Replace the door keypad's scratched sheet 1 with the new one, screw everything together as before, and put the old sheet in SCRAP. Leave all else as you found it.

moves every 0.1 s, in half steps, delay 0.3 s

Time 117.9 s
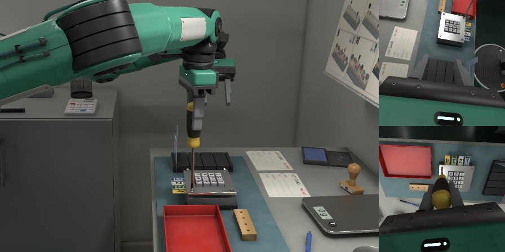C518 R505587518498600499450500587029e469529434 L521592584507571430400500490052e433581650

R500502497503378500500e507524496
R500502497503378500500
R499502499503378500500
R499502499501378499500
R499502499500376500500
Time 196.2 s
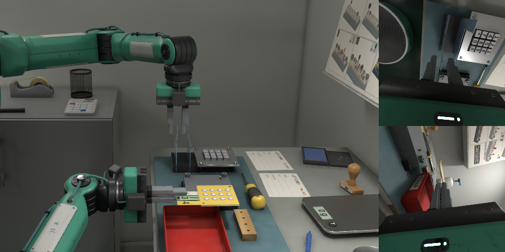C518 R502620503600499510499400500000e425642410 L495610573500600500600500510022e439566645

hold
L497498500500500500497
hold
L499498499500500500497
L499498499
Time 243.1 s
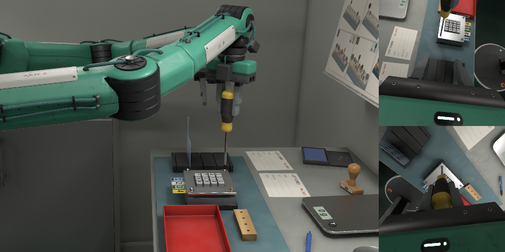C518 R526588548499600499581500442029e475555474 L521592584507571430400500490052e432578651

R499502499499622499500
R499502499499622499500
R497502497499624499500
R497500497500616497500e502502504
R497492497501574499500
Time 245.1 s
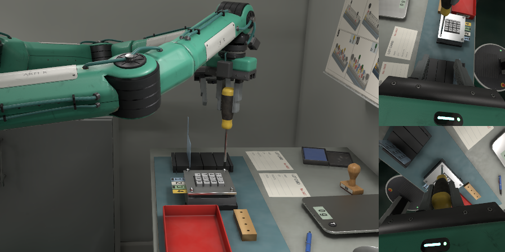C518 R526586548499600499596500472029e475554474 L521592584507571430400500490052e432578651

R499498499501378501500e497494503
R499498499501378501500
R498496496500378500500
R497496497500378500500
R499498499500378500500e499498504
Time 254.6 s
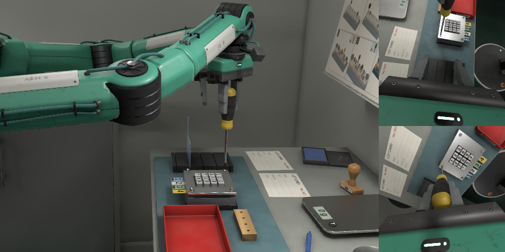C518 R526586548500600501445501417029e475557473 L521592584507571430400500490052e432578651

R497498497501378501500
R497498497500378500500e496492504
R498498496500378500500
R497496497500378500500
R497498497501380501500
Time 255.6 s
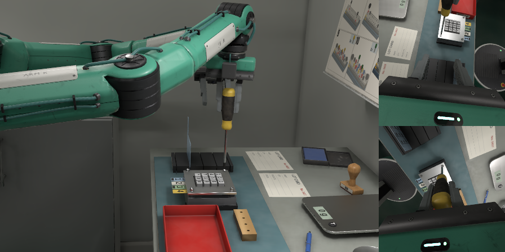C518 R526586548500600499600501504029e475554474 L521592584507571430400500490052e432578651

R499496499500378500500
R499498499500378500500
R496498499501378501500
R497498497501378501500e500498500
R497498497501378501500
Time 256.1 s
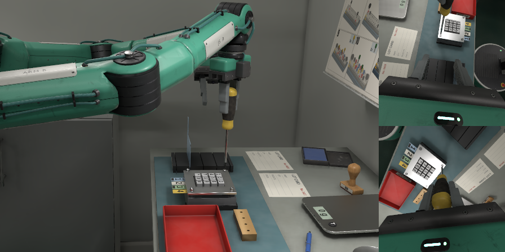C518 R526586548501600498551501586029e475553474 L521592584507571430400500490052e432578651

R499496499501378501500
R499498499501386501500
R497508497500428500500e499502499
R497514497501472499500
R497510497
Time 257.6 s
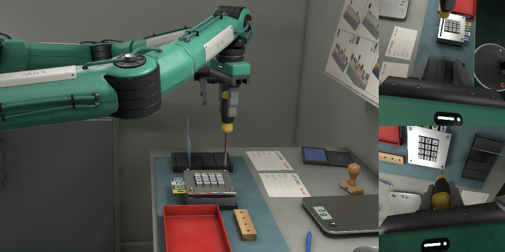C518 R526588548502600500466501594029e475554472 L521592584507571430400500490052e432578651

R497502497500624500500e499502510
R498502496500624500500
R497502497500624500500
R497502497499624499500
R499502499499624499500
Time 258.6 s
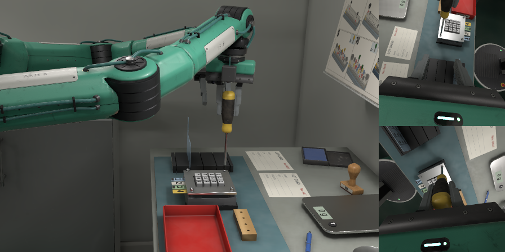C518 R526588548499600499592501461029e475556474 L521592584507571430400500490052e432578651

R497502497500624500500
R499502499500624500500
R499502499499624499500
R497502497500622500500e502506504
R497502497501624499500
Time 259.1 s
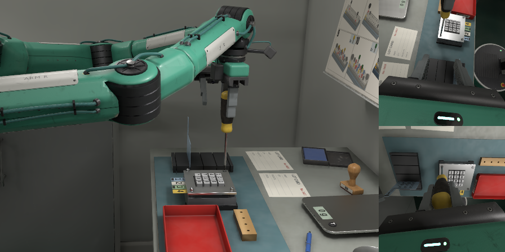C518 R526588548499600501507501400029e475557474 L521592584507571430400500490052e432578651

R497500497500616500500
R499492499500574500500
R499484499500522500500
R497484497500458500500e497484509
R497490497500408500500e496484504
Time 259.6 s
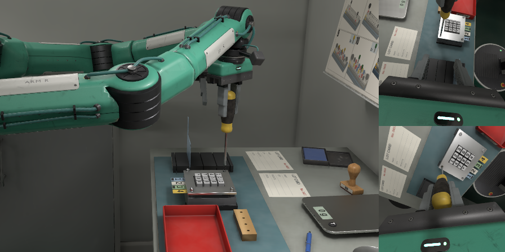C518 R526588548500600501422501438029e475559473 L521592584507571430400500490052e432578651

R497496497500382500500
R497498497501378501500
R496498499501378501500
R497498497500378500500
R497498497500378500500e497488509
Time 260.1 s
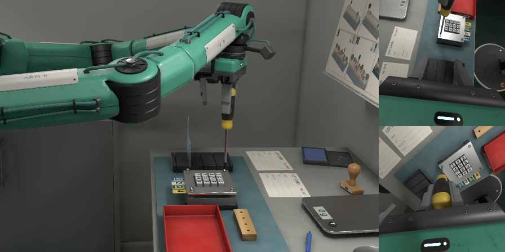C518 R526586548499600501475501403029e475556473 L521592584507571430400500490052e432578651

R497498497500380500500
R498496496501380501500
R498496496500378500500
R497498497500378500500
R497498497500378500500e499494507
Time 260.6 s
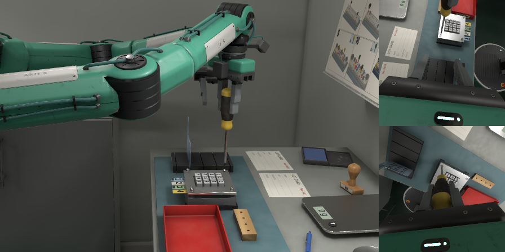C518 R526586548499600500581501442029e475555474 L521592585507571430400500490052e432578651

R497498497500378500500
R498496496500378500500
R497498497500378503500e497494503
R499498499500378503500
R499496499501378501500
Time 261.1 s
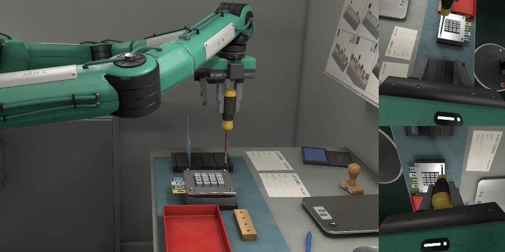C518 R526586548500600498593500537029e475554474 L521592585507571430400500490052e432578651

R497498500503378500500
R497498497501378499500
R497498497500378500500e500496503
R497498497500378500500
R499498499501386501500
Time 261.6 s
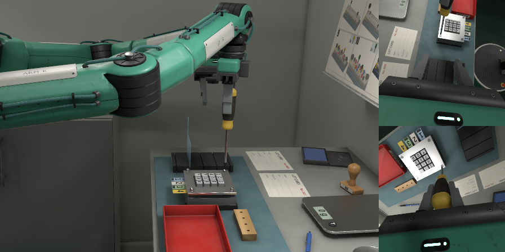C518 R526586548502600499498501600029e475554473 L521592584507571430400500490052e432578651

R497506497501428501500
R497514497500472500500
R497512497
R499502499500500500500
hold
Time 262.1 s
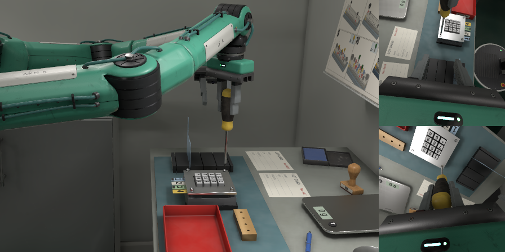C518 R526588548502600500429501571029e475555472 L521592585507571430400500490052e432578651

hold
R497502497500546500500e497498503
R498502496500592500500
R498502496500612500500
R497502497499614499500
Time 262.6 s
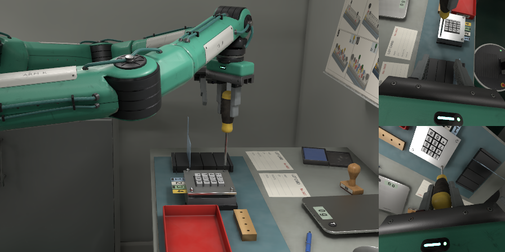C518 R526588548502600500431501573029e475555472 L521592585507571430400500490052e432578651

R497502497499614499500e499500510
R497502497499616499500
R498502496500616500500
R497502497499614499500
R497502497499614499500e497502509
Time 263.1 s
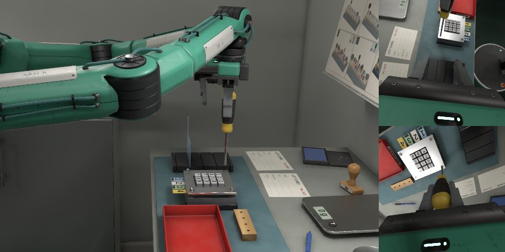C518 R526588548501600499533501594029e475554473 L521592584507571430400500490052e432577651

R497502497499614499500
R498502496500614500500
R498502496500616500500
R497502497499616499500
R497502497499608499500e500504511
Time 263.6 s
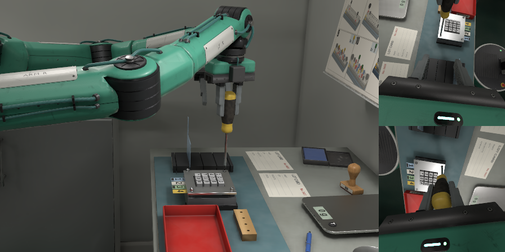C518 R526588548500600499598500522029e475556473 L521592585507571430400500490052e432578651

R499502499500572500500
hold
hold
hold
R497502500500496500500
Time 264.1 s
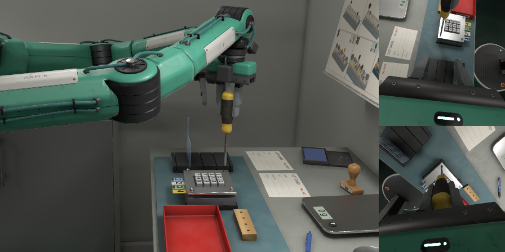C518 R526588548499600499588500453029e475557474 L521592584507571430400500490052e432578651

R497500500499490501500
R497490500
R497480497500488500500
R493478490500454500500
R488486483500416500500e502490486
R482492472501396501500e508494469
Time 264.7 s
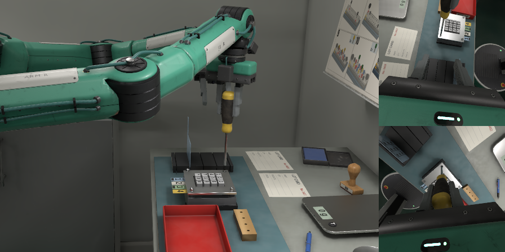C518 R526588548499600498590500457029e475556475 L521592585507571430400500490052e432578651

R475492462501392501500e507490446
R468490450501392501500e507486429
R460488443500392500500e502470419
R456492436500392503500e501480418
R455494435500392503500e500496419
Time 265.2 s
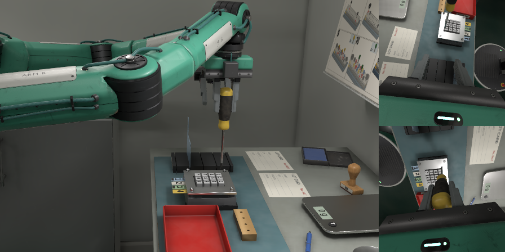C518 R522585542501600498594500535029e476553463 L521592584507571430400500490052e432578651

R457496437500392503500e495492424
R459498442501392501500e493488429
R463498449500392500500e491500437
R468500455500390500500e495514451
R478500468500390503500e495512465
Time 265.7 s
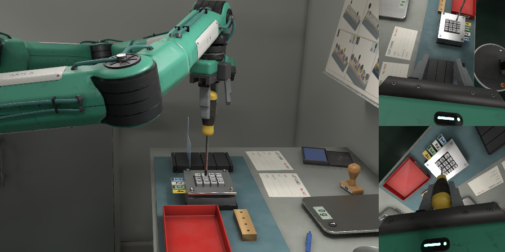C518 R512584528502600499532501595029e476549445 L521592584507571430400500490052e432578651

R487500479500398503500
R493498490500436500500
R496498496500476500500
R497498497500496500500
R499498499
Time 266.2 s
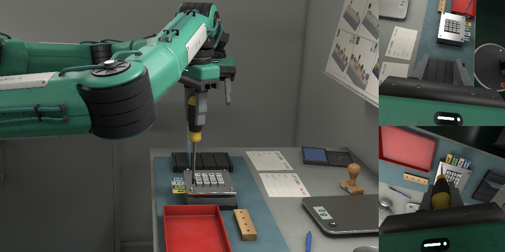C518 R505584518502600501435501576029e474550432 L521592584507571430400500490052e432578651

R499498499
R500506500
R500514500
R500518500
R499514499500508500500
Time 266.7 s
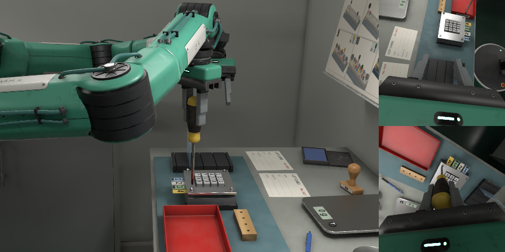C518 R505585518502600501432501573029e474551432 L521592584507571430400500490052e432578651

R497508497500548500500
R497508497500594500500e500496503
R500506497499618499500e499490501
R500506497499622499500
R498504496499624499500
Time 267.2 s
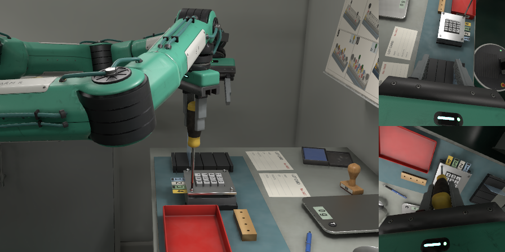C518 R505587518502600501459500591029e474552432 L521592585507571430400500490052e432578651

R498504496499624499500e500494506
R498506496499624499500
R498506496497624500500
R498504496497622500500e500492506
R497504497497622500500
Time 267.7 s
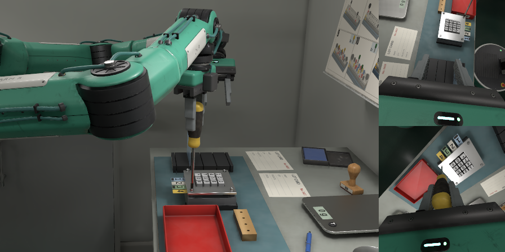C518 R505587518501600499563500578029e474549432 L521592584507571430400500490052e432578651

R497506497497624500500e500492506
R497506497497624500500
R497506497499624499500e499490501
R497506497499624499500
R497506497500624500500
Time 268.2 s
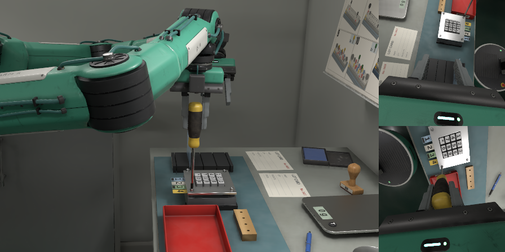C518 R505587518499600499599500490029e474547433 L521592584507571430400500490052e432578651

R498506496500624500500e499488501
R499506499500622500500
R499506499499622499500
R499506499499624499500e497490500
R500506497500624500500
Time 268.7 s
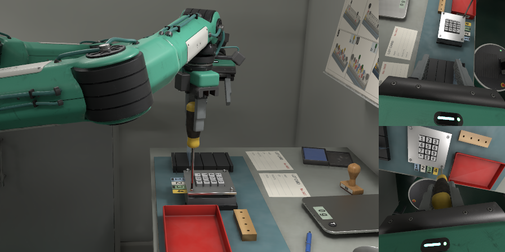C518 R505587518498600500536501407029e473544432 L521592584507571430400500490052e432578651

R500506497500624500500e496484499
R500506497499616499500
R499506499499574499500
R499506499500530497500
hold
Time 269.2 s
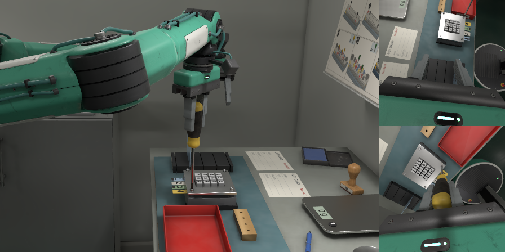C518 R505587518499600502426500432029e472539431 L521592584507571430400500490052e432578651

hold
R500496497
R500488497500492500500
R500486497500452500500
R497492497501406501500e504512504
R496496496501384501500e507518507
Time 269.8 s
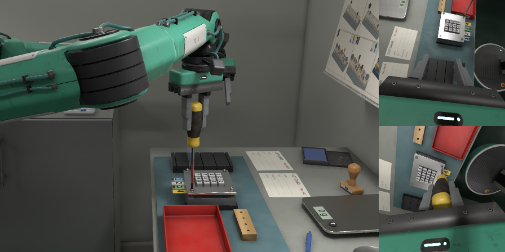C518 R505587518500600502418501442029e471538431 L521592584507571430400500490052e432578651

R497496497501380501500
R497498497500378500500e507520510
R499500499500378500500
R499496499501378501500e504514507
R497498497501378501500
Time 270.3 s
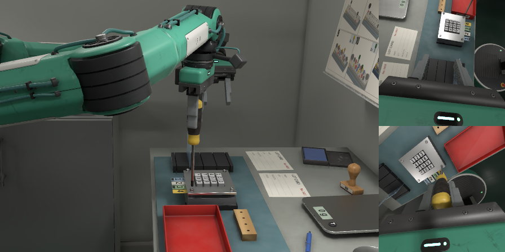C518 R505586518498600501493501400029e473542432 L521592584507571430400500490052e432578651

R497498497500378500500
R497498497500378500500e503510506
R499498499500378500500
R499498499501378501500
R499498499501378501500e504514507
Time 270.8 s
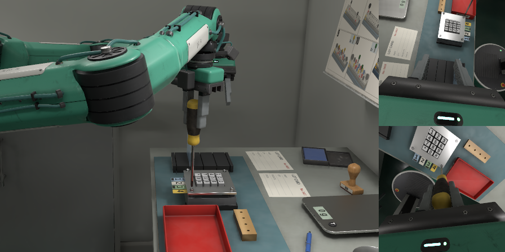C518 R505586518499600499580500440029e473545433 L521592584507571430400500490052e432578651

R499498499500378500500
R499496499500378500500
R497496497500378500500e503512503
R497498497501378501500
R499498499501378501500e500506497
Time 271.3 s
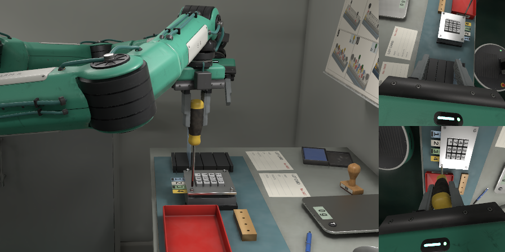C518 R506586518500600498590501544029e474548433 L521592584507571430400500490052e432578651

R499498499501378501500
R499496499500380500500
R499498499500380500500e501514499
R499500499501386501500
R496506499501426501500
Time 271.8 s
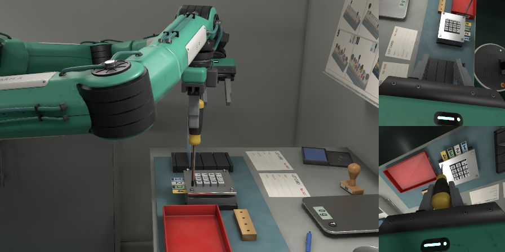C518 R505585518502600499490501600029e474551433 L521592584507571430400500490052e432578651

R497514497
R499512499
R499504499500500500500
hold
hold
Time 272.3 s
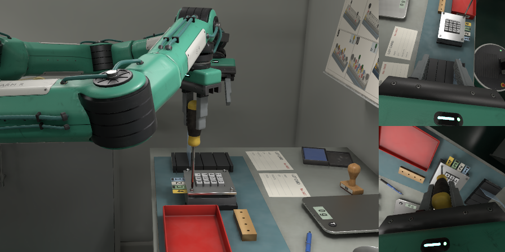C518 R505587518502600501432501573029e475553432 L521592584507571430400500490052e432578651

R500502497501548499500e499492499
R500502497501598499500
R500502497499622499500
R499502499499624499500
R497502497499624499500e500494503
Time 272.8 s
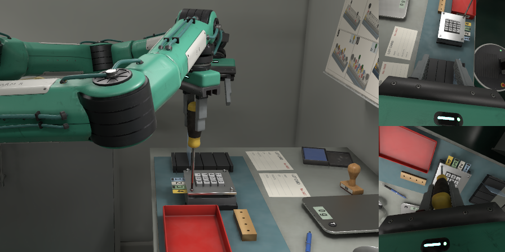C518 R505587518501600501449500586029e475553432 L521592584507571430400500490052e432578651

R497502497500624497500
R498500496499622499500e500490506
R500500497499622499500
R499500499499622499500e499488504
R497500497499622499500
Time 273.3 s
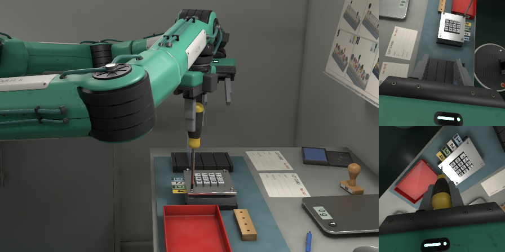C518 R505588518501600499564500577029e474550433 L521592584507571430400500490052e432578651

R497500497499622499500
R497500497499622499500e499492501
R499500499499622499500
R499500499499622499500
R499500499499622499500e499490501
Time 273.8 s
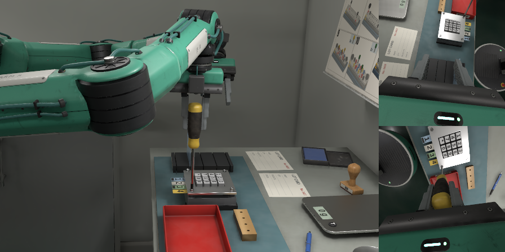C518 R505588518499600499598500478029e474548433 L521592584507571430400500490052e432578651

R497500497499622499500
R497500497499622499500
R497500497499622499500e497488500
R500500497500622500500
R499500499500622500500e497486500
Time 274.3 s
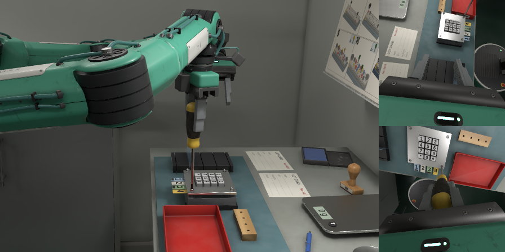C518 R505588518499600500524500403029e473545432 L521592584507571430400500490052e432578651

R499500499499622499500
R499498499499612499500
R499490499500572500500e496486499
R498484496500520500500
R497484497500456500500
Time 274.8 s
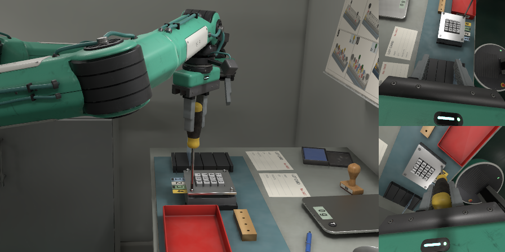C518 R505588519499600501426500433029e472541431 L521592584507571430400500490052e432578651

R497492497500406500500
R499496499501384501500e506516508
R499498499501380501500
R497496497501378501500
R497498497500378500500e506518508
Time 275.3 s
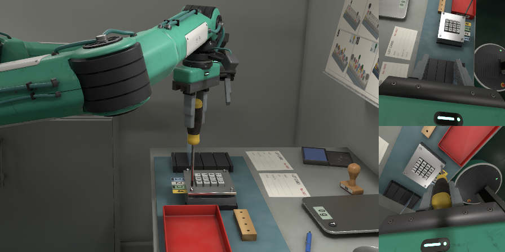C518 R505586518498600501461500408029e472541432 L521592584507571430400500490052e432578651

R497498497500378500500
R499498499500378500500e503512506
R499498499501378501500
R499498499501378501500
R498498496501378501500e503512503
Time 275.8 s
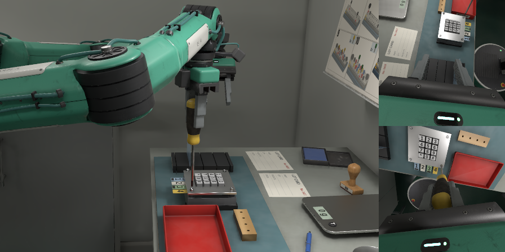C518 R505586518499600499564500423029e474545433 L521592584507571430400500490052e432578651

R498498496500378500500
R499496499500378500500
R497498500500378500500e501508501
R499500499501378501500
R498498496501378501500
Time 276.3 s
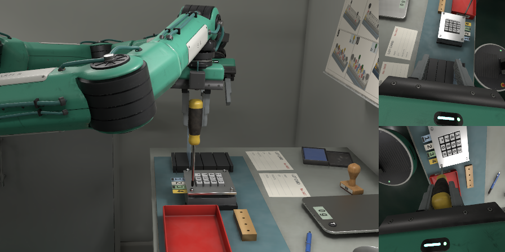C518 R505585518500600498597500523029e474548433 L521592584507571430400500490052e432578651

R497498497501378501500e501512499
R499498499500378500500
R499498499500380500500
R499498499501378501500e501510501
R499498499501378501500
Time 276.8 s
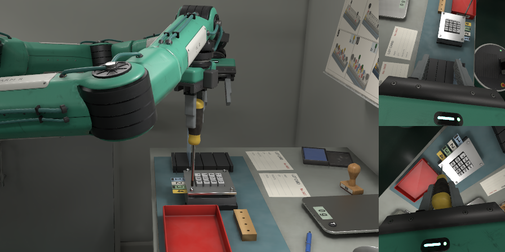C518 R505586518502600499534500594029e474550433 L521592584507571430400500490052e432578651

R499498499501386501500
R496506499501428501500
R497514497501472499500
R499512499
R499504499500500500500
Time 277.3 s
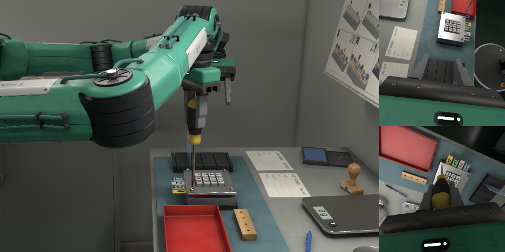C518 R505586518501600501434500575029e475554433 L521592584507571430400500490052e432578651

hold
hold
R497500497500548500500e499492499
R498500496501598499500
R498500496499620499500
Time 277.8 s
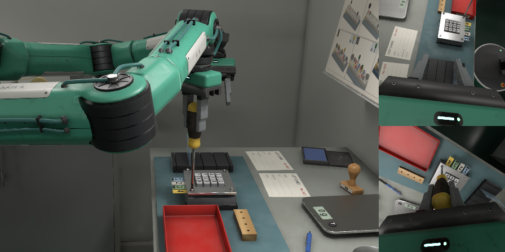C518 R505588518502600501432500573029e475555432 L521592585507571430400500490052e432578651

R499502499499622499500
R499502499499622499500e500492506
R500500497499622499500
R498502496499622499500
R497502497499622499500e500496503
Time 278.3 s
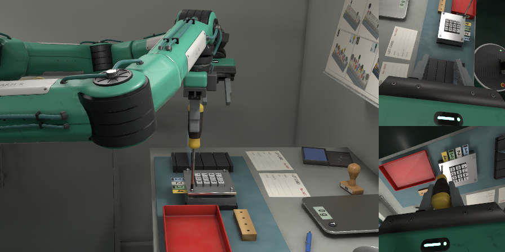C518 R505588518502600499524500597029e475552433 L521592585507571430400500490052e432578651

R497500497499622499500
R500500497499622499500e499490501
R500500497499622499500
R497502497499622499500
R497500497497622497500e499492501
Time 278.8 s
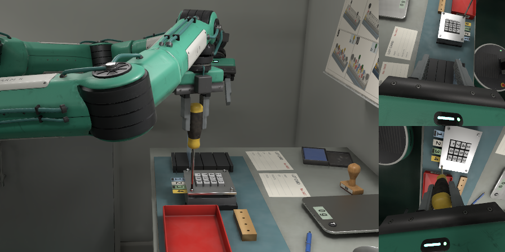C518 R505588518500600498598500522029e474550433 L521592584507571430400500490052e432578651

R497500497499622499500
R500502497499622499500e499490501
R499502499499622499500
R497502497499622499500
R497502497499620499500e497488497
